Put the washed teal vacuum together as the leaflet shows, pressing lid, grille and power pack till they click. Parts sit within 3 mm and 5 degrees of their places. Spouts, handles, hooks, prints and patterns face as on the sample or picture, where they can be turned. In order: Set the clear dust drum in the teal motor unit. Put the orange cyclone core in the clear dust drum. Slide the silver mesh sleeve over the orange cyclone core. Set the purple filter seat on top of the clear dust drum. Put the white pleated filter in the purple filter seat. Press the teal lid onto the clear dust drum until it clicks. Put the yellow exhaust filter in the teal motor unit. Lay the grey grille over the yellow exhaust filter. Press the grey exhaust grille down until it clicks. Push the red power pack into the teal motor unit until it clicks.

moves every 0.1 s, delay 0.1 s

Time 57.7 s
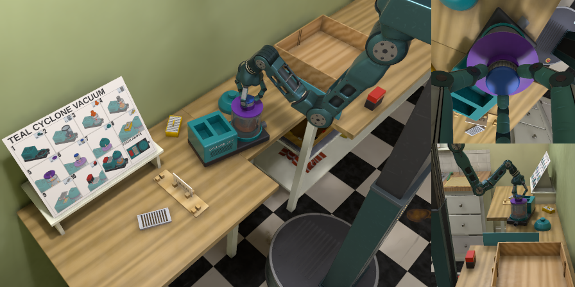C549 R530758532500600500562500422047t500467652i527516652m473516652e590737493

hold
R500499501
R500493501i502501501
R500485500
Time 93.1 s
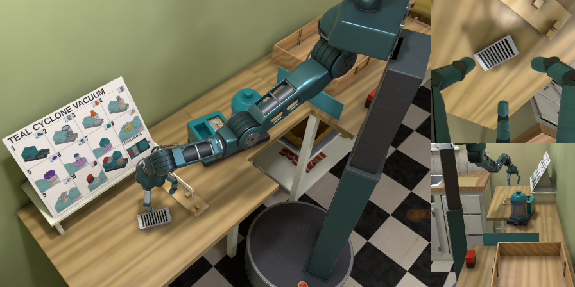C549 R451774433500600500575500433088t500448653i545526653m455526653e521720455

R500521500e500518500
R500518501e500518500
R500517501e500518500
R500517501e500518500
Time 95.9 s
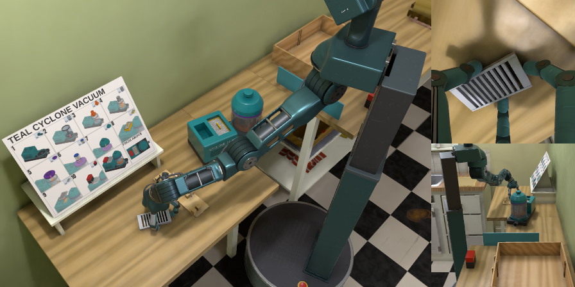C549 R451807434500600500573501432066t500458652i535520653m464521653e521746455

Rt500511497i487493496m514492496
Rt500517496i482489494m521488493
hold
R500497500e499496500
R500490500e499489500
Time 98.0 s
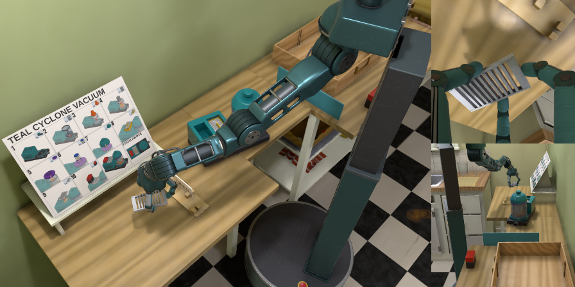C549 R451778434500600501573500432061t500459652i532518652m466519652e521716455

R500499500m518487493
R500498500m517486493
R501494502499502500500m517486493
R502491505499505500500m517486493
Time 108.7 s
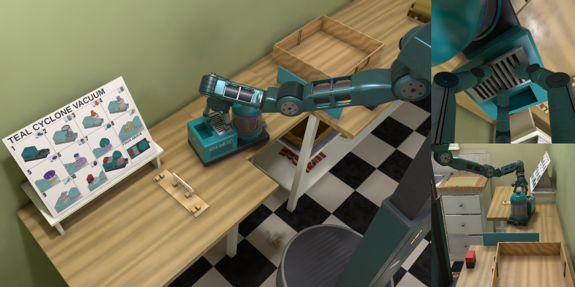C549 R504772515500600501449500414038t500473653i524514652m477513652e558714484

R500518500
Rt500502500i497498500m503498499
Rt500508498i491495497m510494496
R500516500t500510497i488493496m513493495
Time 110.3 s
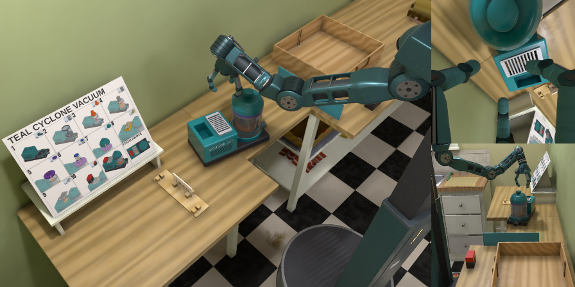C549 R512741532496600505460503408072t500455652i538522652m462522652e562716492

R537492539502502500500
R539496537502502499500
R541499535501503499500
R543499532501503499500
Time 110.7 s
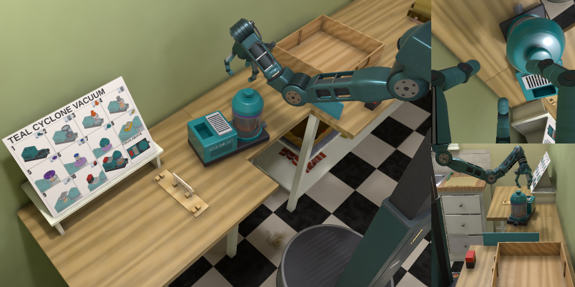C549 R527737549496600509458506409072t500455652i539522653m462522652e569720502

R545500530501504499500
R545501529500504499500
R546501528500504499500
R548502526500504498500
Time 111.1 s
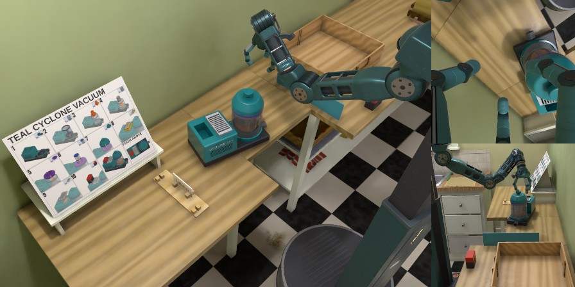C549 R547737563497599510454507412072t500455652i539522653m462522652e578725511

R549502524500505498500
R549502522499505499500
R550503520499505500500
R551504518499505499500
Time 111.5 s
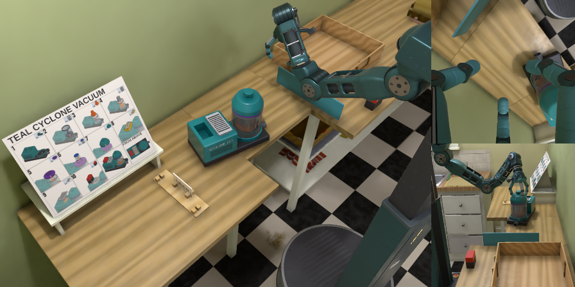C549 R568737574499600509448507415072t500455652i539522653m462522652e589728518

R551505516498505499500
R552505514498505499500
R552506512498506500500
R553507510498506500500
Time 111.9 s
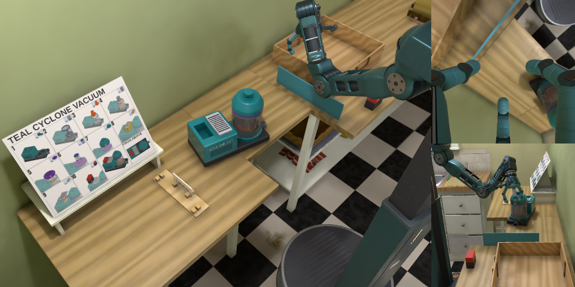C549 R590739581500600506442505419072t500455652i539522653m462522652e601731524

R553508507497506500500
R553509505497506500500
R553510504497505500500
R553510504498505500500
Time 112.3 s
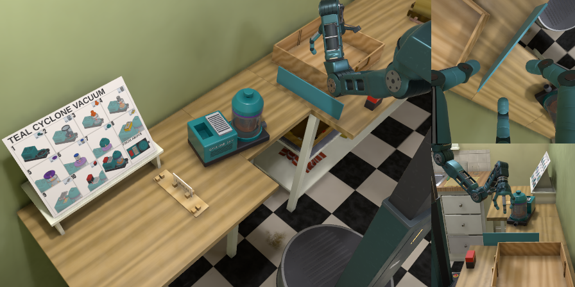C549 R614743584500600502434502425072t500455652i539522653m462522652e615734527

R553511504499505500500
R553512504500504500500
R552514503500503500500
R551516501500503500500
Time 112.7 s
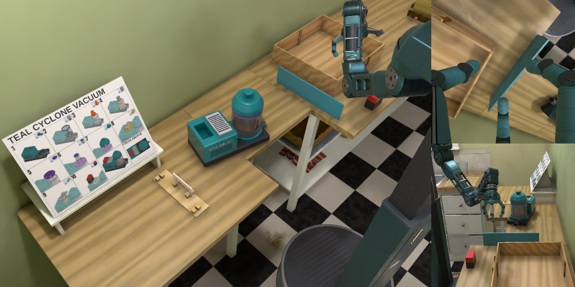C549 R637748586500600500429500429072t500455652i539522653m462522652e628737527

R550519499500503499500
R550521498501503499500
R547525497501503500500
R544530495
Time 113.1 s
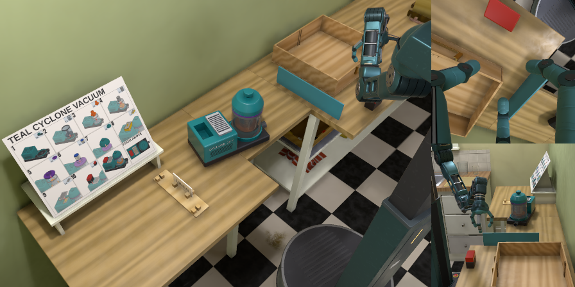C549 R659756586500600500426500432072t500455652i539522653m462522652e640740523

R539536494
R532540494500499499500
R523542495500498499500
R514539497501497499500
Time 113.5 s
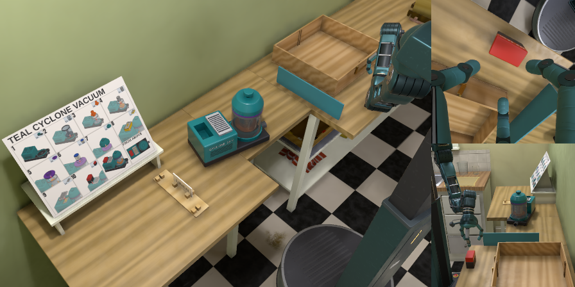C549 R676771584499600500426499433072t500455652i539522653m462522652e648745516

R507531498501496499500
R502521499500497500500
R500510500
R500502500
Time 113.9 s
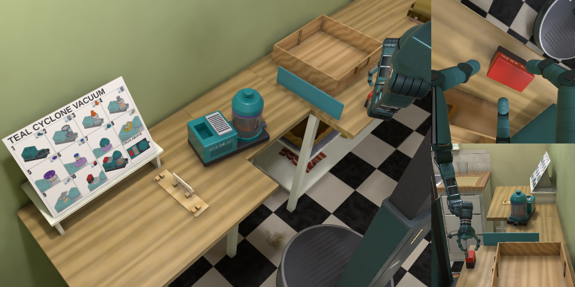C549 R680785583500600500429500430072t500455652i539522653m462522652e648748511

R500500500
hold
Rt500503500i497499500m502499500
R497504499t500505500i496498500m504498500
R495509498t500501500i499499500m501500500
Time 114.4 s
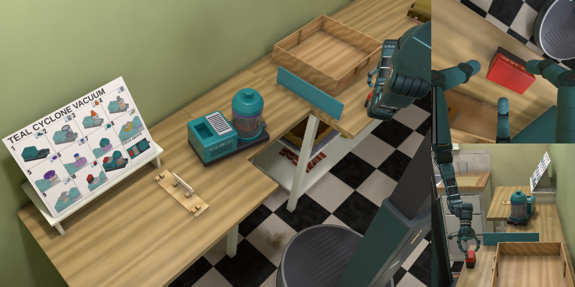C549 R680786583500600500429500430070t500457652i538522653m462522652e648748511

R497513498t500506499i492495498m508495498
R499513499t500502500i498499500m502499500
R500511500t500504500i496498500m504498500
R500509500t500504501i497498501m503498501
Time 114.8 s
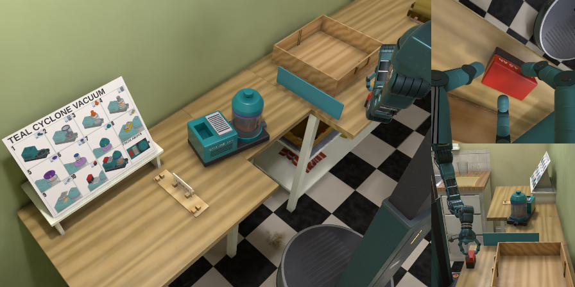C549 R679791582500600500429500430060t500461652i533519652m467519652e647750509

R500506500
Rt500505500i496498500m504498500
Rt500506500i495497500m499500500
R500500500t500506500
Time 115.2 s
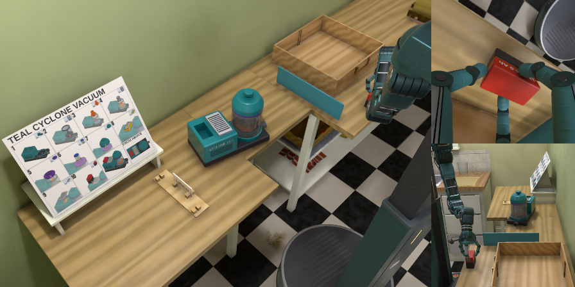C549 R679793582500600500429500430051t500466653i529517653m470518652e647750509

Rt500501500i499499500m502499500
Rt500508497i490494496m512493497
R499499500t500515494i481489491m521488492
R499493500t500520491i475486487m525486488
R499483500t500519492i476486488m524486489
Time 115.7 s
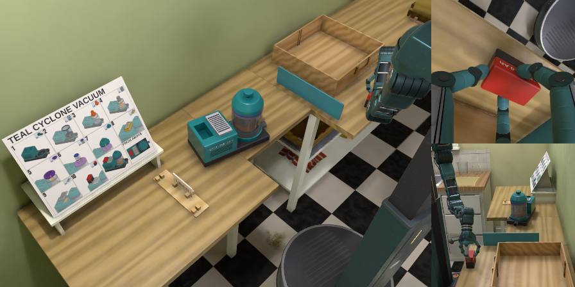C549 R679793582500600499429499430046t500469652i527515652m471517652e647750509

R499467502501501499500
R496453504
R490446507501499500500
R484446511500497500500
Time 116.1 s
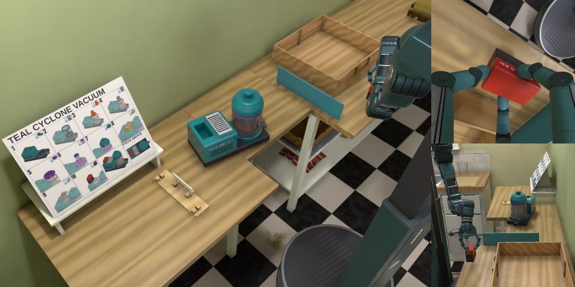C549 R678779583501600500428501430045t500470652i526515652m471517652e647748511

R476451516499496500500
R469457520499494501500
R462464522500493501500
R458471522500492500500
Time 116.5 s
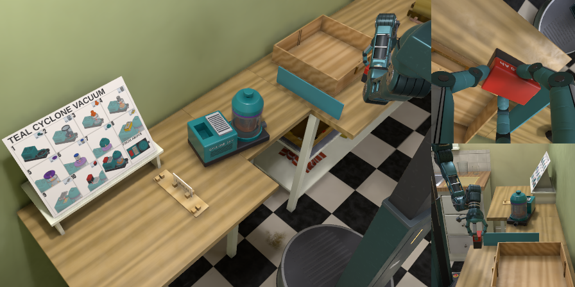C549 R666760591500600500434500425045t500470652i526515652m471517652e645740522

R454479522500491500500
R451485521500491501500
R449490519500491501500
R448493518500491500500
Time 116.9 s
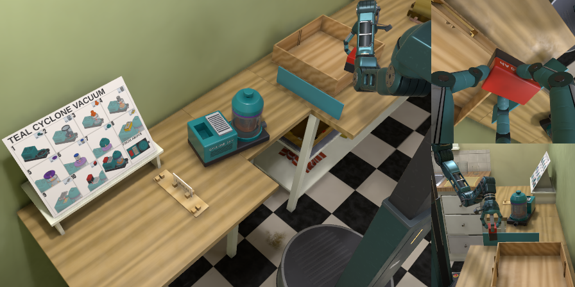C549 R646753601500600500444500417045t500470652i526515652m471517652e636733531

R447495515500491500500
R446496512501491501500
R446496509501491501500
R446496506500491501500
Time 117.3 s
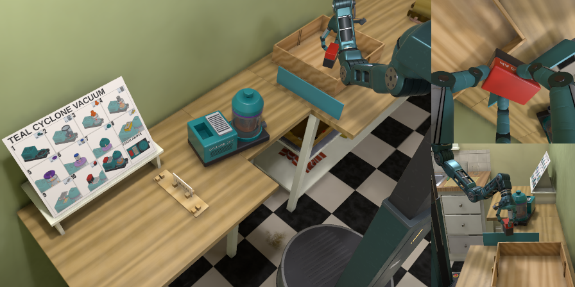C549 R623752607500600500456500410045t500470652i526515652m471517652e625728534

R446497503500491500500
R445497501500491500500
R445497498500492501500
R446496494500492501500t500517494i476485488m525487489
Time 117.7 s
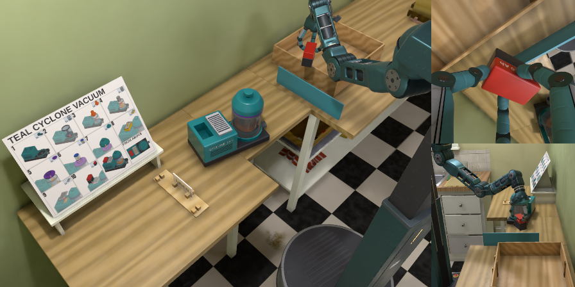C549 R598752609501600500469500405045t500470652i526515652m471517652e613723535

R446496491500492501500i476485488m525487489
R446496489500491501500i476485488m525487489
R447497485500491500500i477485488m525487489
R448497482500492500500t500517493m525487488
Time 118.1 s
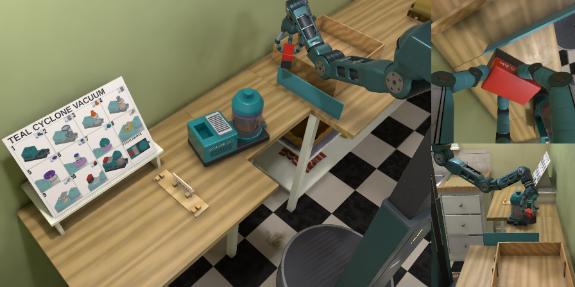C549 R575752605500600500481500402045t500470652i526515652m471517652e601719533

R449496480500492501500i477485487m525487488
R450496477500492501500i477485488m525487489
R452497474500492501500i477485488m525487489
R453497472500492500500i477485488m525487489
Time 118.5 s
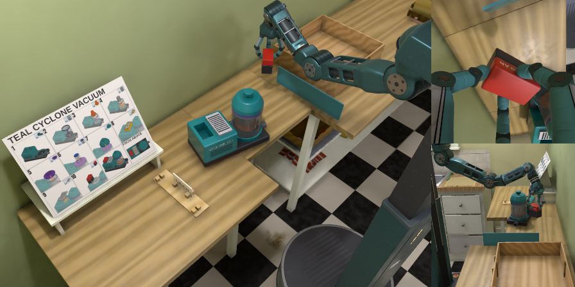C549 R552752596500600500494500400045t500470652i526515652m471517652e589716528

R455497470500492500500i477485488m525487489
R456496467500491501500i477485487m525487488
R458497465500491501500i477485487m525487488
R459497463499492501500i477485488m525488489
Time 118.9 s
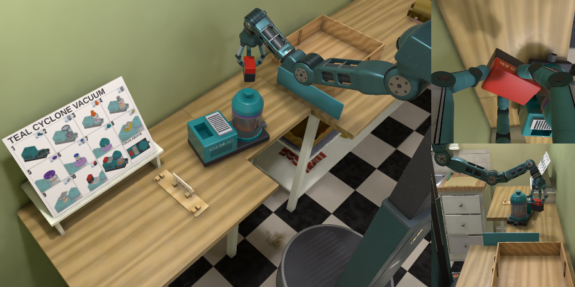C549 R532753583500600501507501400045t500470652i526515652m471517652e580714521

R461497461499492500500i477485488m525488489
R463497459500492500500i477485488m525488489
R466498457500492500500i477485488m525488488
R467498456499492501500i477485488m525488488
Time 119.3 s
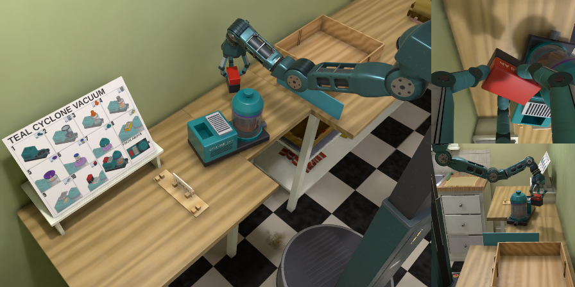C549 R515753566500600501519501402045t500470652i526515652m471517652e571713512

R469497454499492501500i477485488m525488488
R471497453499492500500i477485488m525488488
R473498452499491500500i477485488m525488488
R475498452500491500500i477485488m525488488
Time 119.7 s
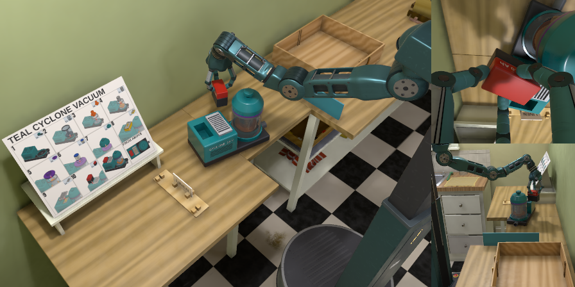C549 R501754546500600500531500405045t500470652i526515652m471517652e565713502

R477498450500492500500i477485488m525488488
R478498450499492500500i477485488m525488488
R482499453499493501500i477485488m525488488
R486500459499494501500i477485488m525488488
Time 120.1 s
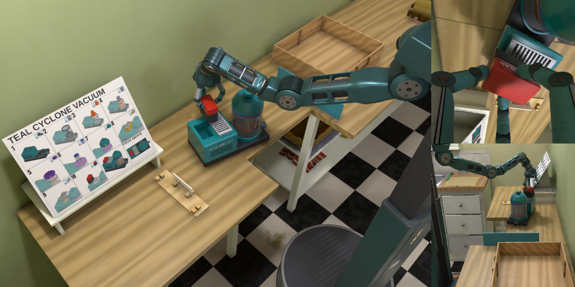C549 R491754524500600500543500410045t500470652i526515652m471517652e560714490

R491501469499495500500i477485488m526488488
R494500480500496500500i477485488m526488488
R498498491i477485488m526488488
Ri477485488m526488488
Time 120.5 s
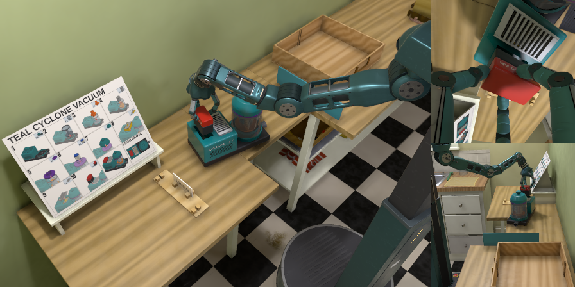C549 R487756512500600500549500413045t500470652i526515652m471516652e558714483

Rt501517494i477485488m526488488
Ri477485488m526488488
Ri477484488m526488488
Ri477484488m526488488
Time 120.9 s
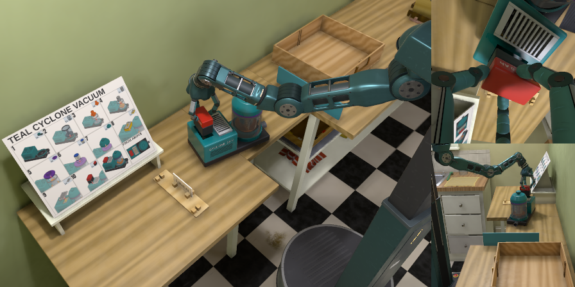C549 R487756512500600500548500413045t500470652i526515652m471516652e558714482

Ri477484488m526488488
R502496499i477484488m526488488
Ri477484488m526488488
Ri477484488m526488488
Ri477484488m526488488
Ri477484488m526489488
R501498501499500499500t501525489i467479479m535483480
